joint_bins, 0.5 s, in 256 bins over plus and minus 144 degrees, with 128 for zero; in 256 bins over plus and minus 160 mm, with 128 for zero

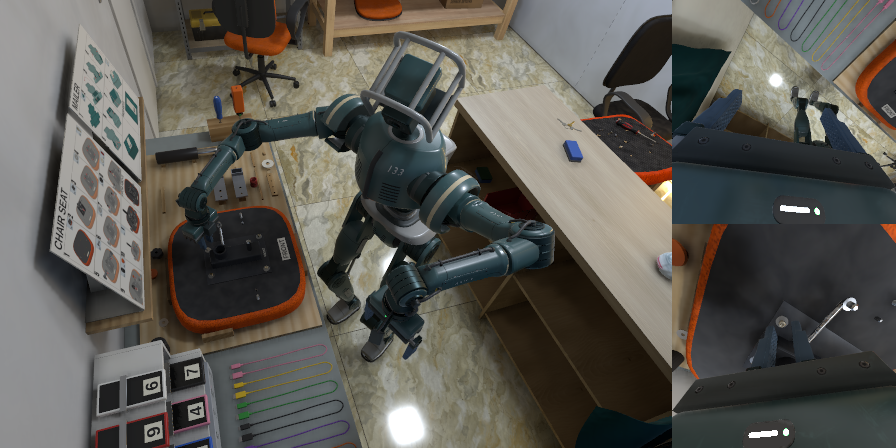R joints 76 39 -79 69 80 -89 98, 565 -280 129, -2 0 -100, -93 -36 1, 22. L joints -29 130 36 89 124 -91 21, 449 367 385, 0 0 -100, 0 -100 0, 110. Torso joints 449. Base. Camera 850 553 1277, -45 -43 -78, -75 66 7

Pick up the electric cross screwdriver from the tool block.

130 145 128 144 132 125 109 138 128 128 128 128 128 128 128 255 128 128 128 128
